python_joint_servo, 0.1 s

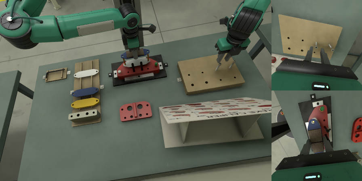R joints 76 28 -105 122 -114 79 15, 395 -62 937, 1 0 -100, 99 -12 1, 44. L joints 87 52 -115 100 -97 64 -137, 563 317 924, 0 0 -100, 12 99 0, 27. Torso joints 763. Base. Camera 918 -126 1541, -46 2 -89, 25 96 -11
right.servo_j([1.319, 0.495, -1.838, 2.127, -1.982, 1.373, 0.254])
right.gripper.move(0.044)
left.servo_j([1.516, 0.910, -2.000, 1.739, -1.696, 1.113, -2.396])
left.gripper.move(0.027)
torso.move(0.763)
base.move(0.000, 0.000, 0.000)

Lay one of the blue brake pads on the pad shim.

right.servo_j([1.315, 0.494, -1.839, 2.123, -1.984, 1.372, 0.259])
right.gripper.move(0.030)
